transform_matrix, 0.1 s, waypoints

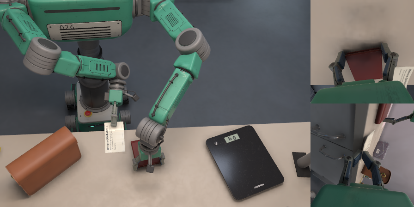R 474 80 912, 90 -18 -41, 40 -8 91, 1. L 663 193 917, 12 1 -99, 10 -100 0, 89. Base. Camera 1109 59 2060, -52 15 -84, 16 98 8
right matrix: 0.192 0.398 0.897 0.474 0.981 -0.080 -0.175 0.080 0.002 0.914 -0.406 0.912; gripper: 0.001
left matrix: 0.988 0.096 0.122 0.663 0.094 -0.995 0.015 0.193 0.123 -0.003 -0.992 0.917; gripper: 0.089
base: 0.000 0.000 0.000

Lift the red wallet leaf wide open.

right matrix: 0.194 0.396 0.897 0.483 0.981 -0.082 -0.176 0.078 0.003 0.914 -0.405 0.944; gripper: 0.000
left matrix: 0.965 0.096 0.243 0.662 0.092 -0.995 0.026 0.193 0.244 -0.003 -0.970 0.929; gripper: 0.086
base: 0.000 -0.001 0.000
